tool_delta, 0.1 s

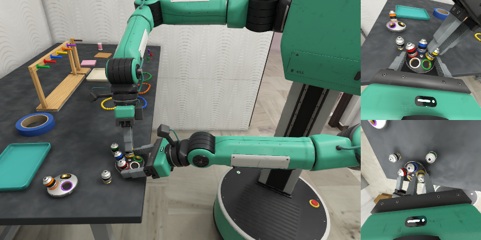R -131 423 489, 5 94 -34, -12 34 93, 21. L -118 455 453, -90 40 15, 16 0 99, 79. Camera 471, 2 56 83, 100 -4 0

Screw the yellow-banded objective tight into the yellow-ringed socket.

R500500500500500553496 L500500500500500500491
